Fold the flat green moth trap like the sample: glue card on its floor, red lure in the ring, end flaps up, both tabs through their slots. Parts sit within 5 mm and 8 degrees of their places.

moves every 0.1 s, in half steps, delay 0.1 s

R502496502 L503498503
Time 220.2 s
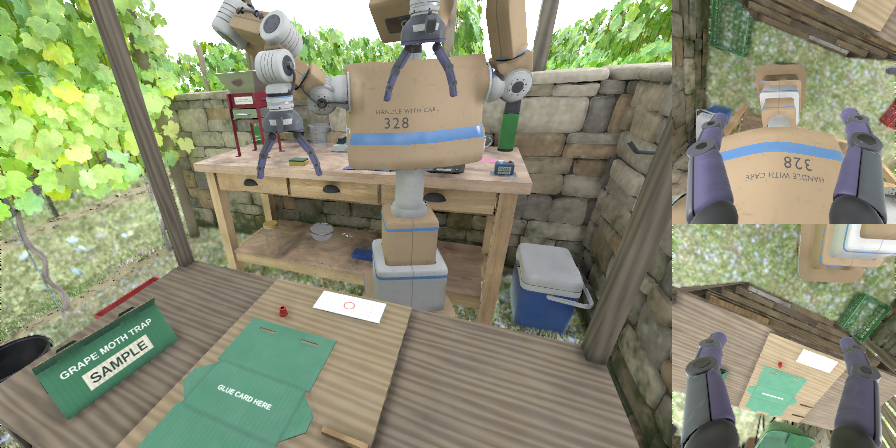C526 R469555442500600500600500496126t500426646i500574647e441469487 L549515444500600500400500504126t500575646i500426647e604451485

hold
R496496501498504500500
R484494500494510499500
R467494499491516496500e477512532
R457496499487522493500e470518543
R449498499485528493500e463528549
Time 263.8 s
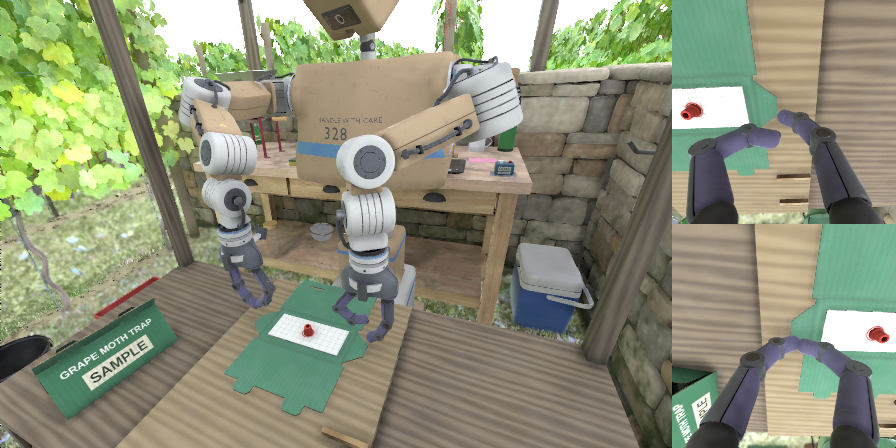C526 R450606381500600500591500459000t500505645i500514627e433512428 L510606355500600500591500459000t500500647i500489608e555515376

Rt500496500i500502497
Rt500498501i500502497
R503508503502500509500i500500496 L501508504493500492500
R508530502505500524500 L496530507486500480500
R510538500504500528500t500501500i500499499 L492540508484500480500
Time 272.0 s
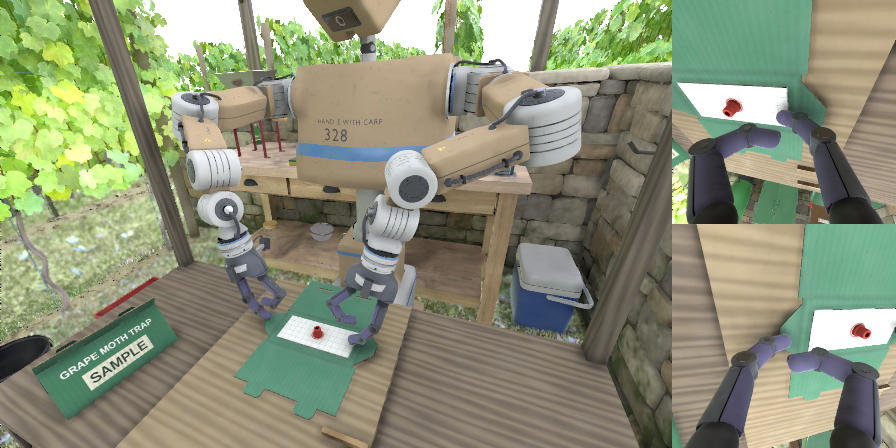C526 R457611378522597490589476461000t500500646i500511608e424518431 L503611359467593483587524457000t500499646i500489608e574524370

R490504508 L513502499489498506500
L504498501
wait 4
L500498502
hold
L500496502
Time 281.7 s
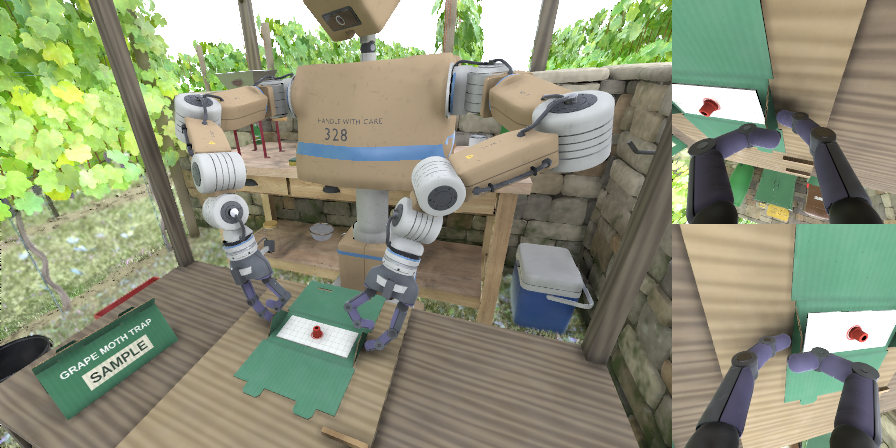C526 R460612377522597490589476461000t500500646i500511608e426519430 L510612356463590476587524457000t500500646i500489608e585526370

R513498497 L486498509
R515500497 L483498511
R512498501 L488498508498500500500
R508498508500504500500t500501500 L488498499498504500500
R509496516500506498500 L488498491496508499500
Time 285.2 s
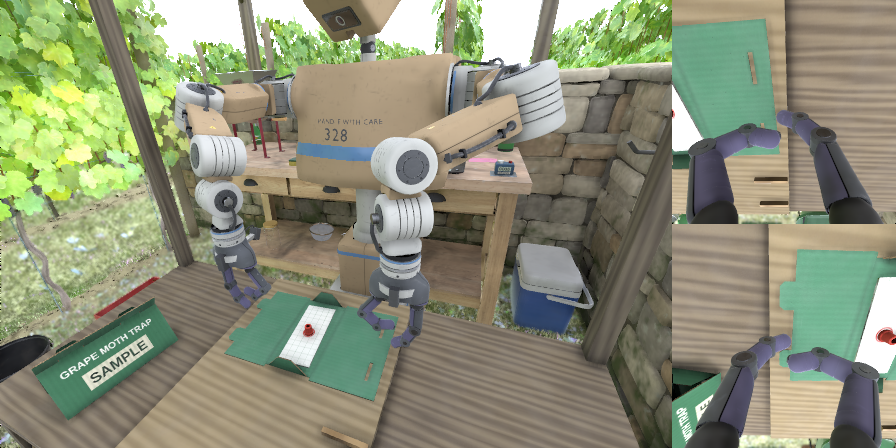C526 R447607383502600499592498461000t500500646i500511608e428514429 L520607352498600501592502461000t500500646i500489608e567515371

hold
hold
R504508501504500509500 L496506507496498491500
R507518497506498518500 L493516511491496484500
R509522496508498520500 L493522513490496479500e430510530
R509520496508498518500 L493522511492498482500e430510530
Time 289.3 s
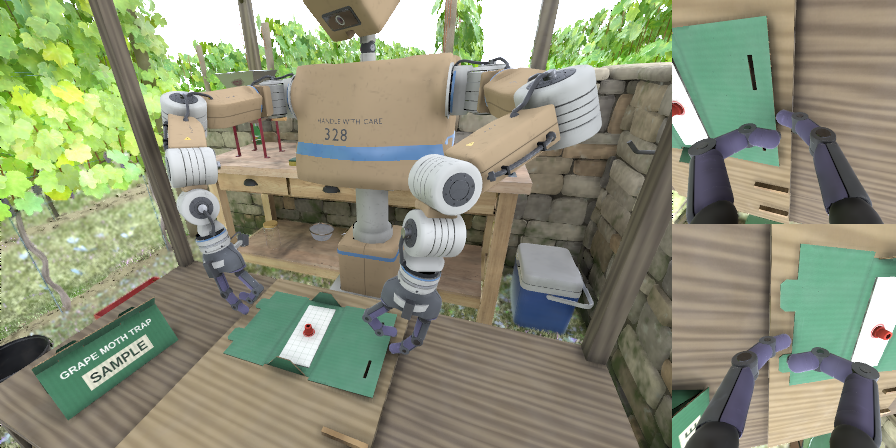C526 R445611383520598493591479464000t500500646i500511608e417518436 L520612353481598507591520464000t500499646i500489608e578518369

R477498511502500498500 L492502508
R479498512504498499500 L490498508
R481498510 L488496508
R486500507 L484496509
R492502507 L481496510
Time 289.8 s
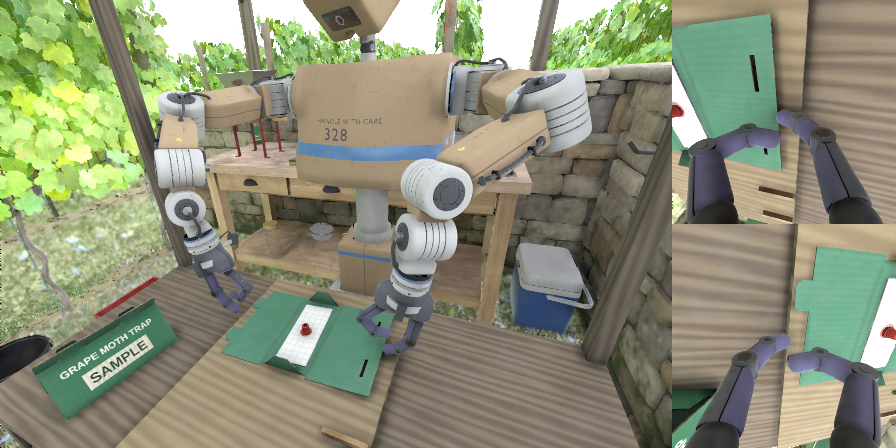C526 R439611385521598495591479464000t500500646i500511608e415518437 L517613354481598508591521464000t500500646i500489608e575519370

R497504505 L479496512
R499508504 L479496512
R501510504 L481498510
R501508504 L486498509
R502504502 L490498508
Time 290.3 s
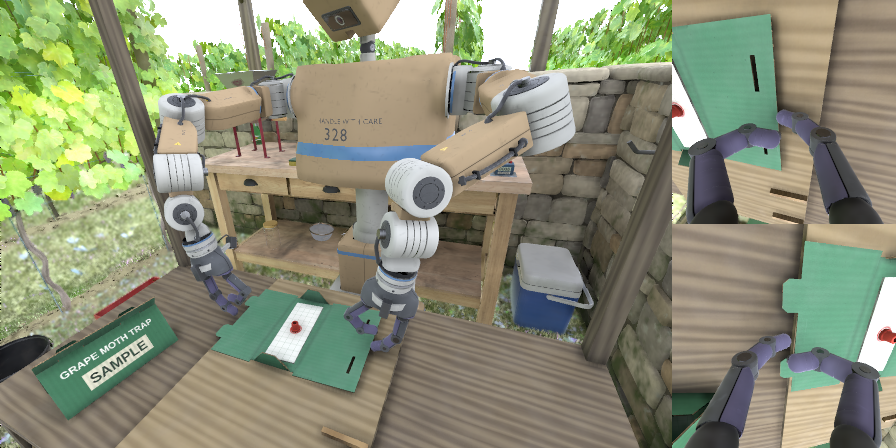C526 R438613385521598496591479464000t500500646i500511608e415519437 L512613356481598508591521464000t500500646i500489608e571520371

R502502502
hold
hold
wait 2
R502496502498500502500 L502494502
R503496503493500503500 L502492502498500500500
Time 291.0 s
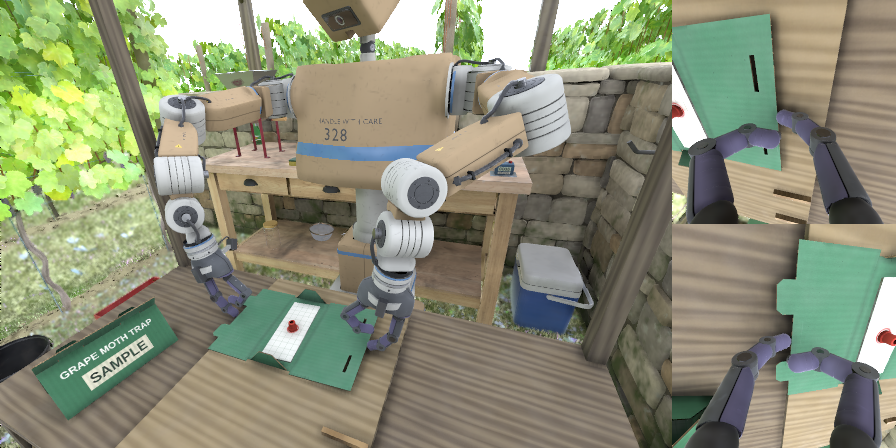C526 R438614385521598495591479464000t500500646i500511608e415520437 L511613357481598508591521464000t500500646i500489608e569520371

R506494501 L500492502
R508496500 L497494505
R508496500 L494496507
R508496500502500498500 L495496505
R508490500 L495488505
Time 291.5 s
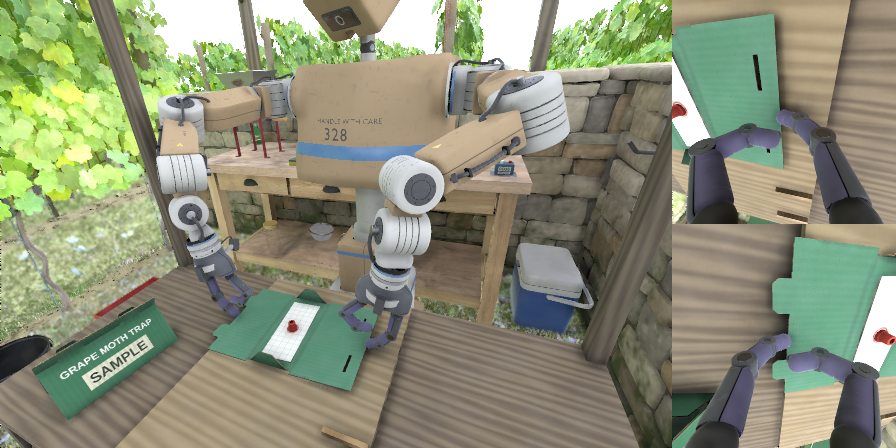C526 R439614384520598493591479465000t500500646i500511608e414520438 L510612357481598507591520464000t500500646i500489608e569519371

R506482501502500498500 L497480505
R506472501503500497500 L497472505502500502500
R506466501t500503499 L495468505501500504500
R508464500499500496500t500503498 L492462507503500507500t500497499
R513464499499500494500t500504498 L490456508t500496498
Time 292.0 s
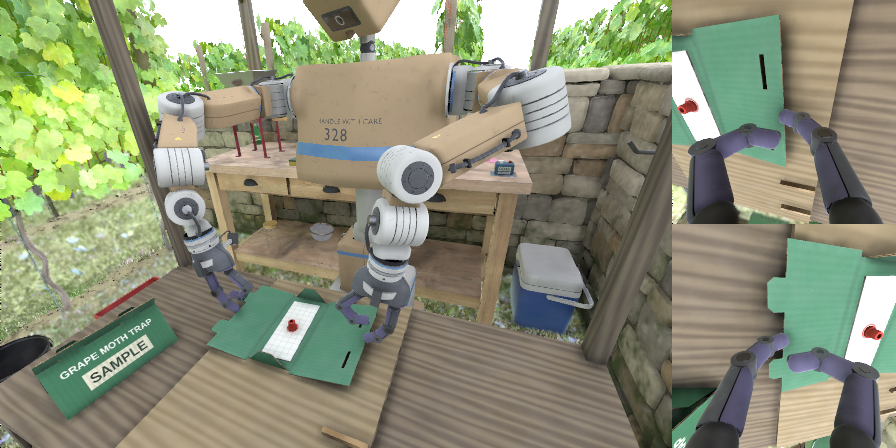C526 R440609384521598495591478464000t500497648i500511608e415517437 L508608357480598508591522464000t500502647i500489608e569517371

R517464498t500505497 L486454509
R517466496t500506497 L481458510t500494497
R515476497t500507496 L486472509
Rt500508496 L492488507t500493496
Rt500503499 Lt500498499
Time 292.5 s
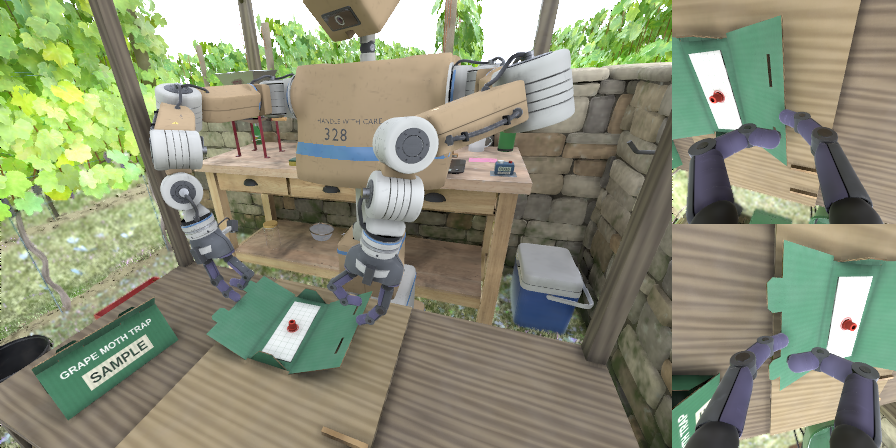C526 R443602383524597495590476464000t500500646i500511608e415513437 L505598359478597509590524465000t500500646i500489608e569512371

Rt500498501 Lt500502501
Rt500497502
L502498502500500502500e495486503
Le490472506
Rt500499500 Le489464506
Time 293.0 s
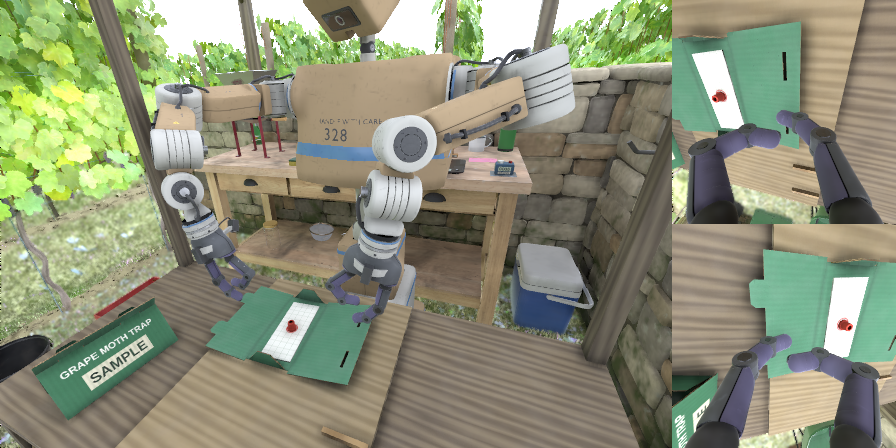C526 R443602383524597495590476464000t500501646i500511608e415513437 L505598359477597509590524465000t500499646i500489608e569511371

Le481464510
R499498504 L497498503e477472511
R490504506504500501500 L480508506e464496513
R482508508506498501500 L458514505
R475514513 L438524505
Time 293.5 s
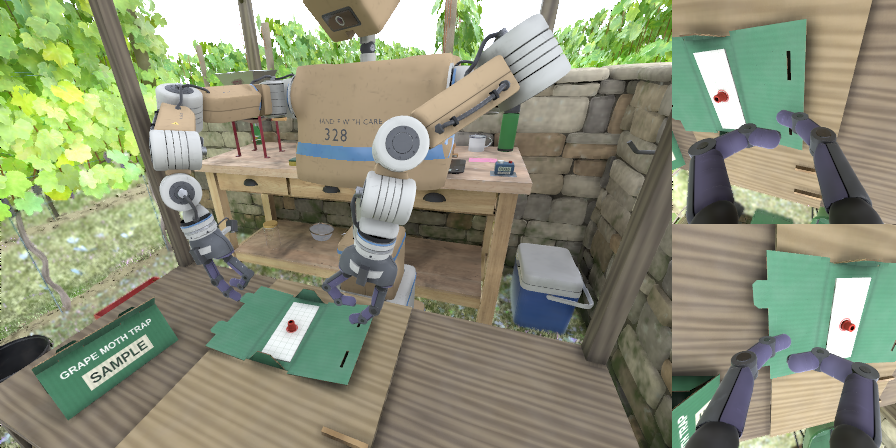C526 R442602383524597496590477464000t500500646i500511608e415514437 L502600359477597509590524464000t500500646i500489608e565503373

R474516515502500502500 L429528505
R477516513501500504500 L427530506
R485518511 L431528507
R494520507 L443524506
R501522504 L456518505
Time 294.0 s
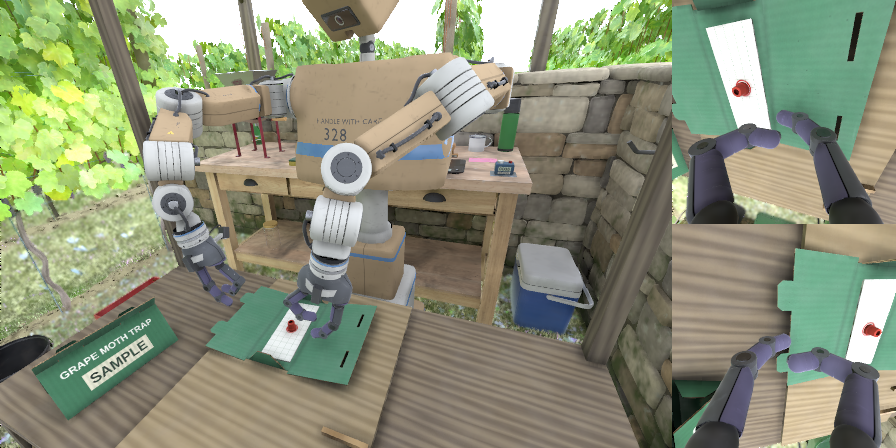C526 R436608386522598498591479464000t500500646i500511608e415516437 L484607359478597509590524465000t500500646i500489608e546514381

R506522501498500502500 L477518503
R506516501 L491520504
R506508501498502502500 L501516504
L501510504
L501502504
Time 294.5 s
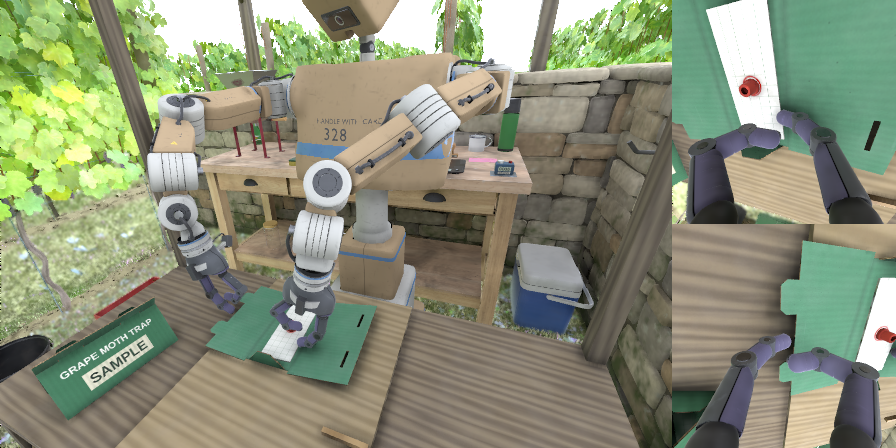C526 R436612385521598497591479464000t500500646i500511608e415519437 L478613360477597509590524464000t500500646i500489608e537522388

R502496502 L499498506
L498498508
L498498508
L500496508t500501501
L500496508e498500502
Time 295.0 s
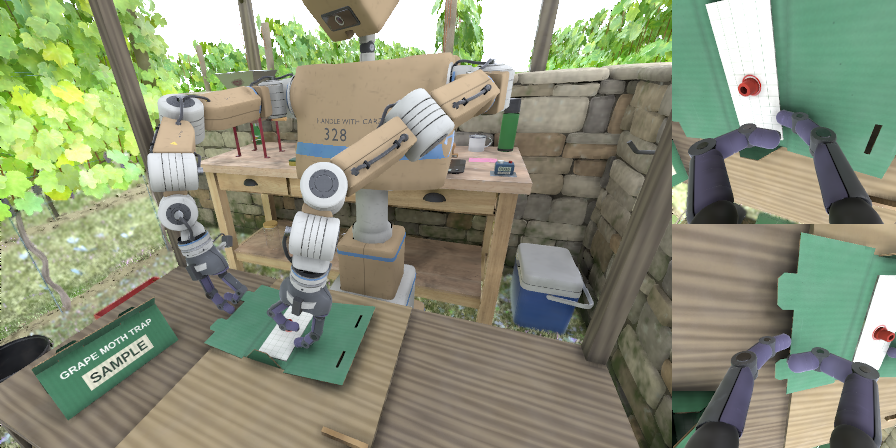C526 R436612385521598497591479464000t500500646i500511608e415519437 L476613360477597509590524465000t500499646i500489608e535524390

hold
hold
L510490502
L518482502
L540470497
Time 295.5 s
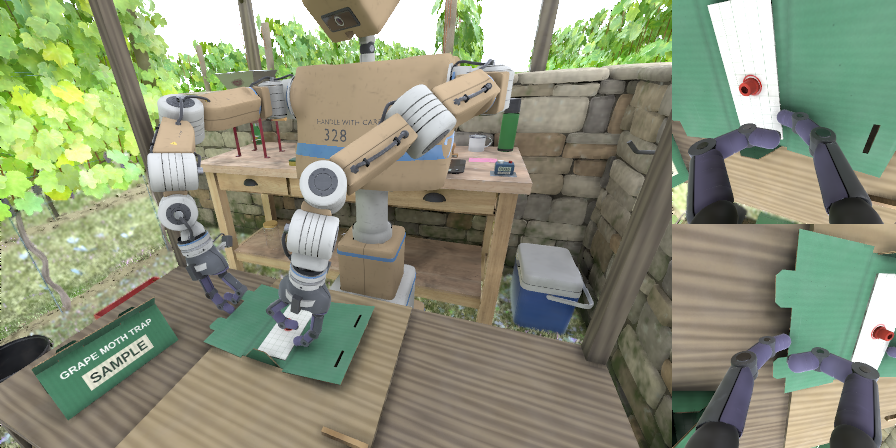C526 R436612385521598497591479464000t500500646i500511608e415519437 L476612361477597509590524464000t500500647i500489608e536522390

L561462495
L575468492e574466445
Re507494497 L579484493500500498500e567482457
L586494492
L586494490501500496500
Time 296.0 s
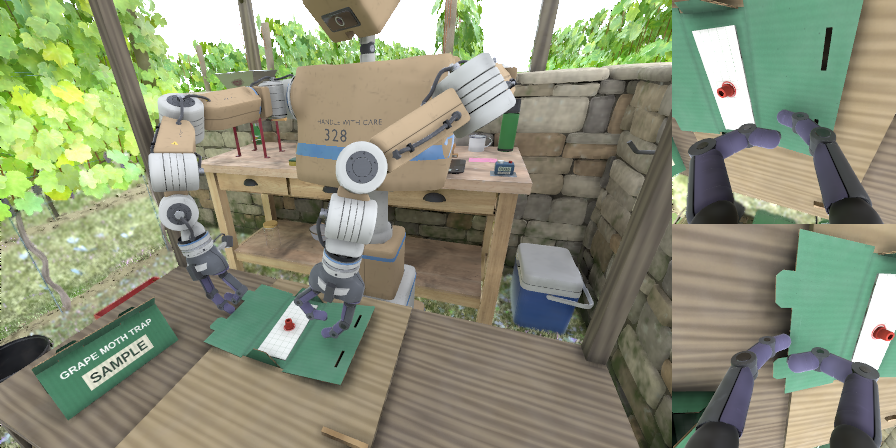C526 R437612385521598497591479464000t500500646i500511608e415519437 L492606359478597508590524465000t500500647i500489608e551513378

L582494491499500496500
L573494494
L554496496
L535500498500500498500
L518506500
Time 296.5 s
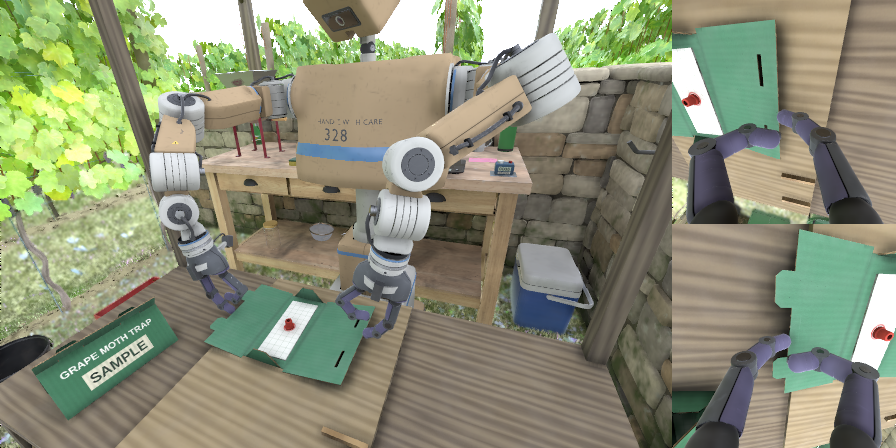C526 R437612385521598497591479464000t500500646i500511608e415518437 L509606357479598507591522464000t500500647i500489608e568509371

L505512503
L499518504
L497518503
L500510502
hold
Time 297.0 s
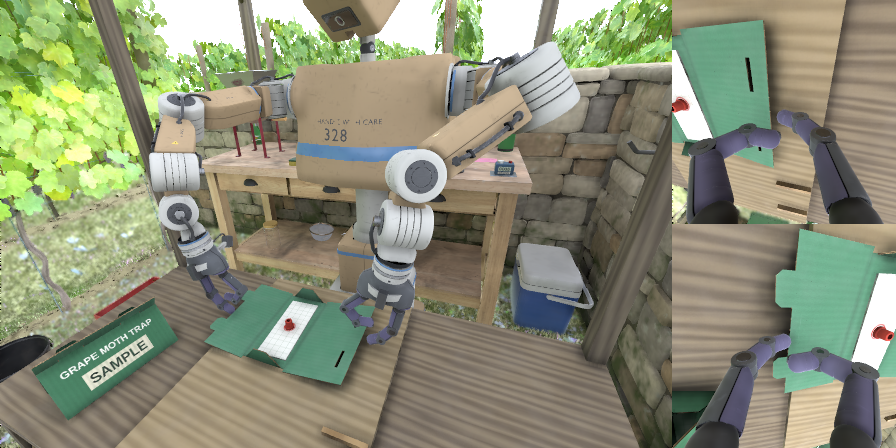C526 R437612385521598497591479464000t500500646i500511608e415518437 L510610357480598508591521465000t500500647i500489608e569511371

hold
L502494502
L499482504
L492470507
L473476512500502500500
L453488520e449498517
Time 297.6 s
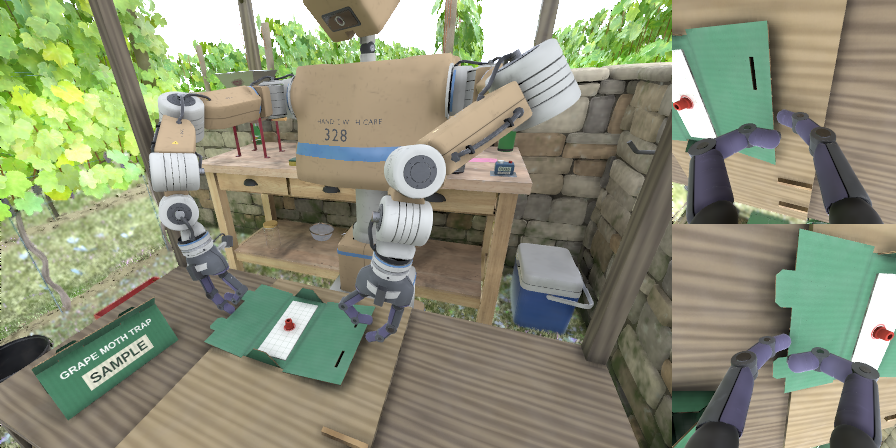C526 R437612385521598497591479464000t500500646i500511608e415518437 L510607357480598507591521465000t500500647i500489608e568510371

L433496526502502502500
L420498527502502502500
L415506530502502502500
L417510531500504502500
L426514527499504504500
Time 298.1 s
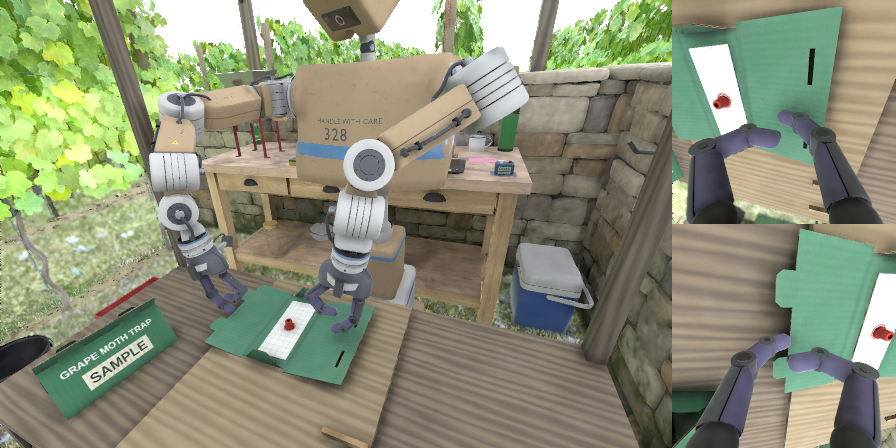C526 R436612385521598497591479464000t500500646i500511608e415518437 L492607362479597509590523463000t500500647i500489608e553512377

L439516523
L466518515
L489516506
L502512502
L503508503
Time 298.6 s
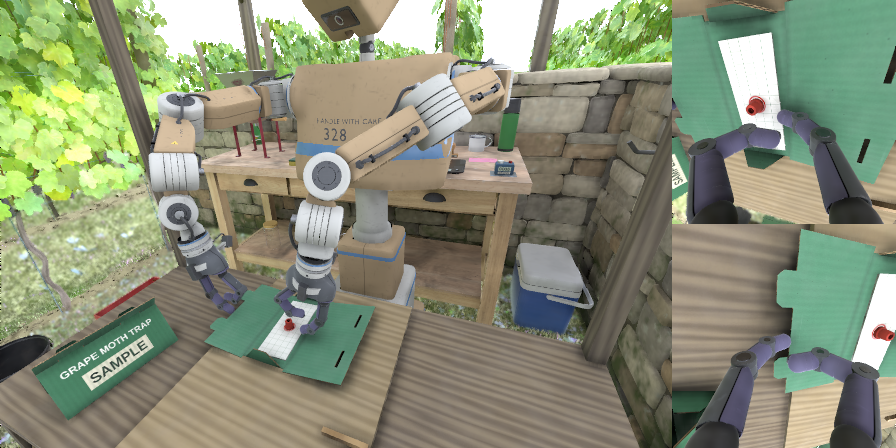C526 R436612385521598497591479464000t500500646i500511608e415518437 L479611366478597510589524461000t500500647i500489608e540519385

L501504504
L497500505
L497498505
L497498505
hold
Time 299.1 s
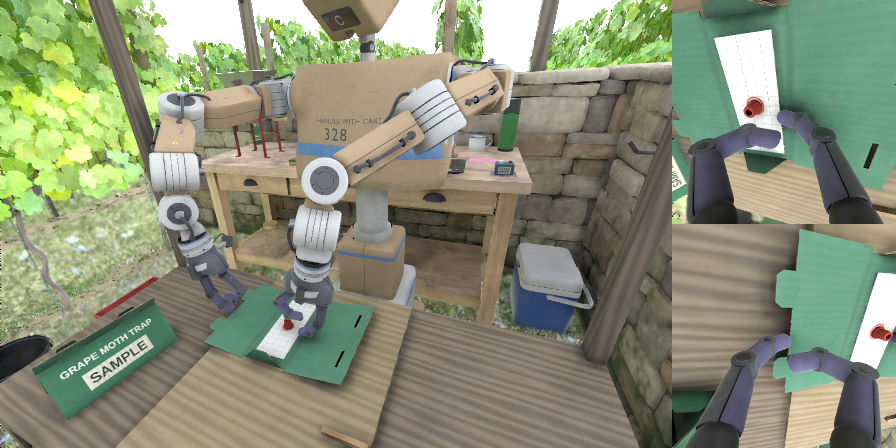C526 R436612385521598497591479464000t500500646i500511608e415518437 L478613367478597509589524461000t500500646i500489608e538521387

L503496503t500500499
L508490502
L515482499
L532470493
L554464485t500500501
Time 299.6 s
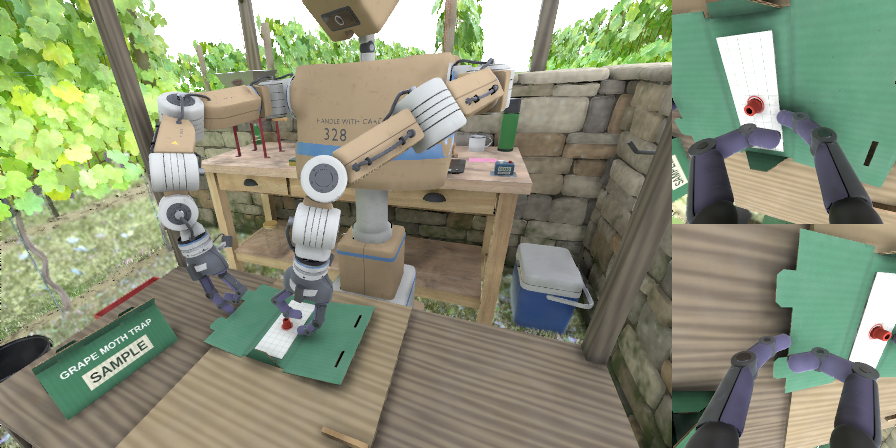C526 R436612385521598497591479464000t500500646i500511608e415518437 L478611367478597509589524461000t500500645i500489608e539519386

R503496503 L575468476e566460451
L588482472500500498500
L597492468501500496500
L597494468499500496500
L581496475
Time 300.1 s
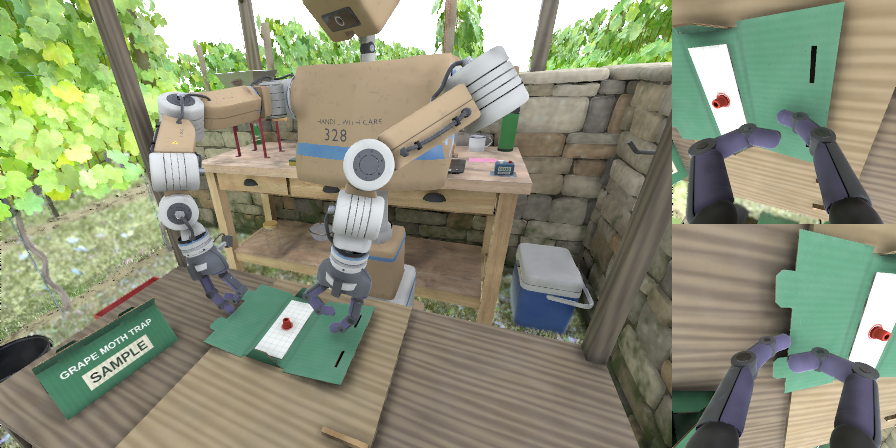C526 R436612385521598497591479464000t500500646i500511608e415518437 L496606360479597509589523462000t500500646i500489608e557511375

L559498482
L530504492500500498500
L510512500
L499518504
L499518504
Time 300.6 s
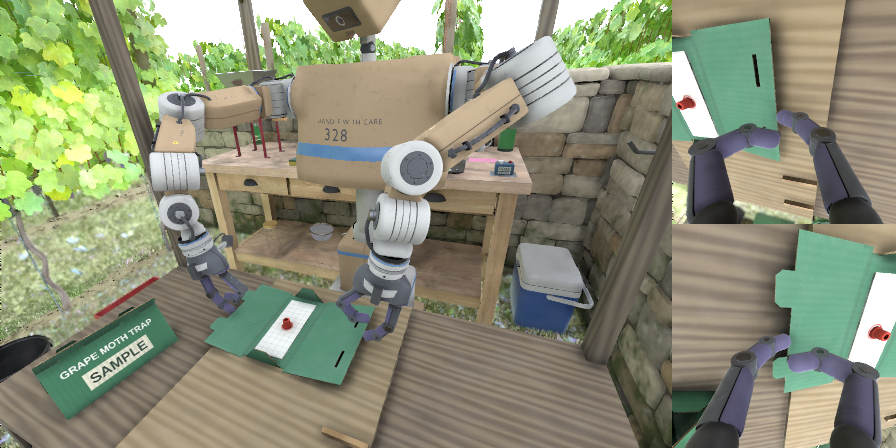C526 R437612385521598497591479464000t500500646i500511608e415518437 L509607356480598508590521462000t500500646i500489608e567510372

hold
L502502502
hold
hold
R500498510502502500500 L500498502
R500500516504506499500 L497500503
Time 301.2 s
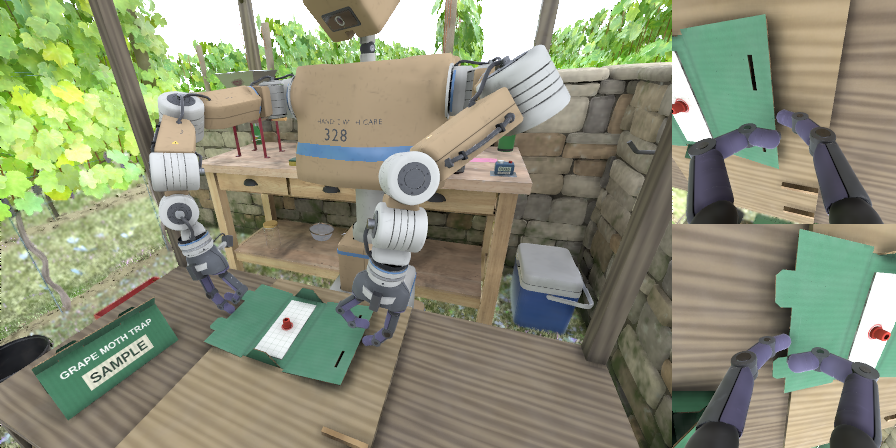C526 R437612385521598497591479464000t500500646i500511608e415518437 L508610356480598508590521461000t500500646i500489608e566512372

R503500513 L495500505
R507498506 L494498507
R508494500 L495492505
R508488500 L497488505
R508480500 L497482505
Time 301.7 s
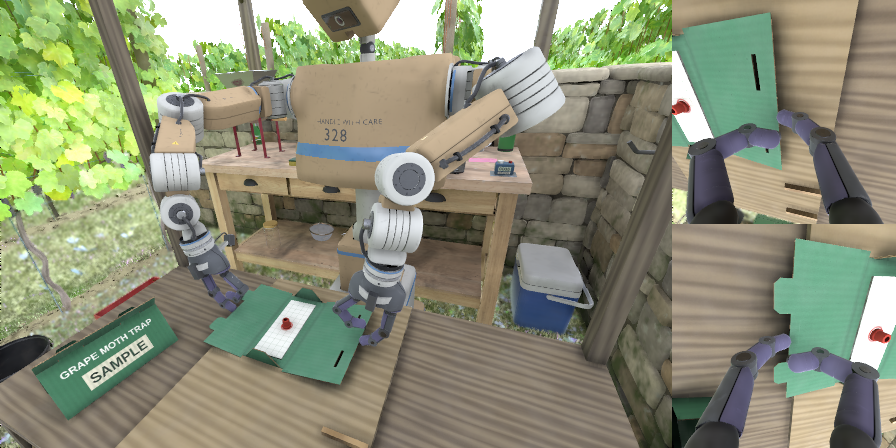C526 R437613387522598498590479461000t500500646i500511608e414518437 L507610357481598508590521461000t500500647i500489608e565512372

R508474500t500501500 L495478505
R510468500t500502500 L492470507t500499499
R513466499 L488462508
R517466498 L485458511
R517470496 L485462511
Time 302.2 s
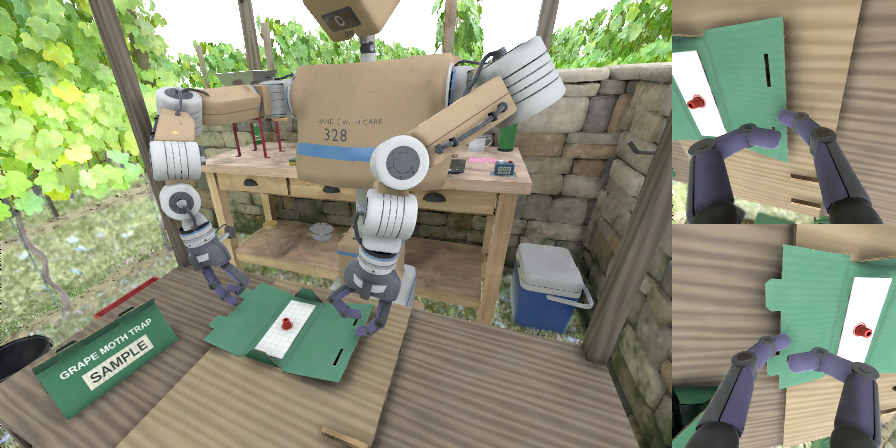C526 R439606386522598498590479461000t500500646i500511608e414515437 L505604358480598508590521461000t500500646i500489608e564509373

R510480500 L490476508
R504490501
hold
hold
hold
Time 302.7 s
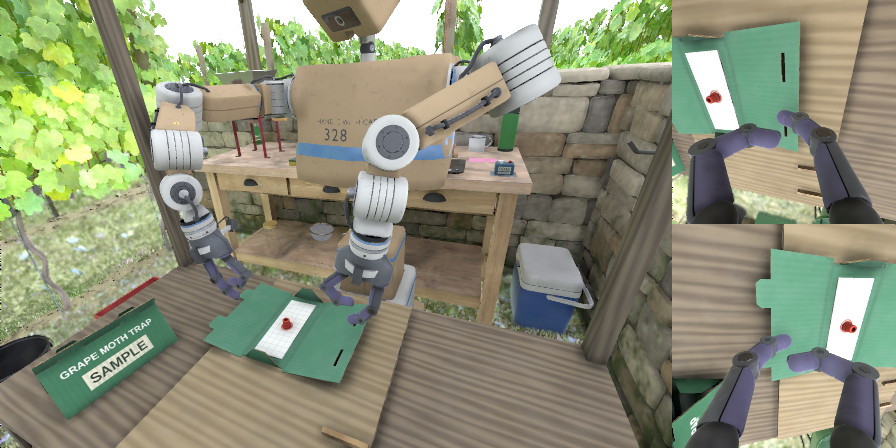C526 R441603385522598498590479461000t500501646i500511608e415513437 L502599359480598508590521461000t500500646i500489608e563506373

hold
L503498503
hold
L503498503
Le491498504
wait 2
R492504507505502487500 L513504499505500507500
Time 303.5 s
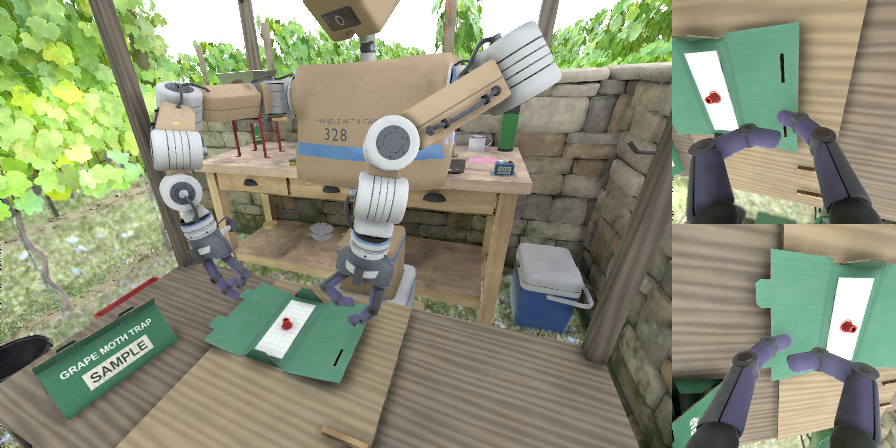C526 R441603385522598498590479461000t500501646i500511608e415513437 L502599359481598508590521462000t500500646i500489608e563505373

R483508511510506474500 L522510493511500517500
R475512513508508465500 L529518488517500524500
R475514513506508462500 L529520488520500529500
R477516513503508466500 L527522490521498527500
R485516511500508471500 L520520492517498524500
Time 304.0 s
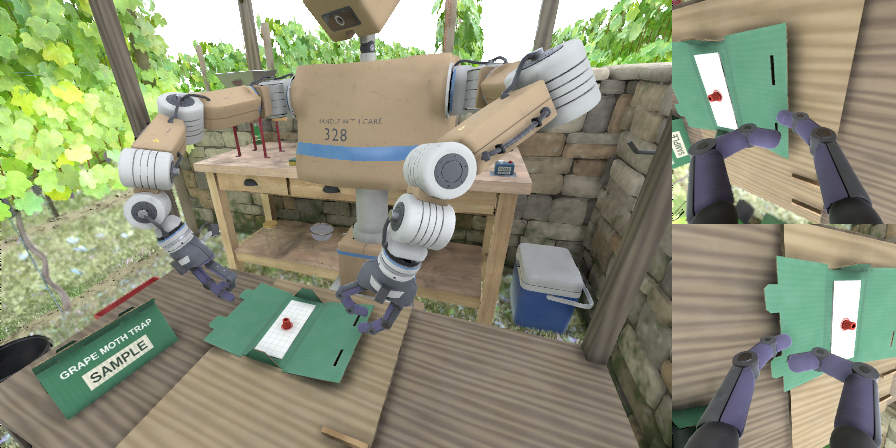C526 R436606387545589503580461454000t500501646i500511608e414518437 L507603357464591520584541465000t500500646i500489608e575511370

R492520510499506477500 L513520497514498520500
R498520508498506483500 L506520501511500515500
R501518506497504487500 L503520503508500512500
R501516506496504491500 L502516502504500509500
R505508503 L499508504503498505500
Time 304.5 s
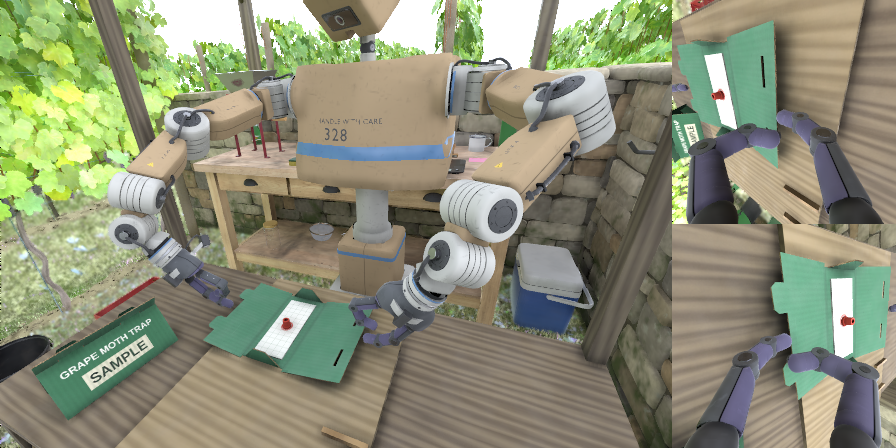C526 R434611388560580499570447451000t500501646i500511608e415527438 L509609356451583528578556471000t500500646i500489608e582520369

R508502502 L494502507
R512498501500500500500 L492500507500500500500
R512498501 L492498507
R510494502 L495492505
R507488504 L495486505
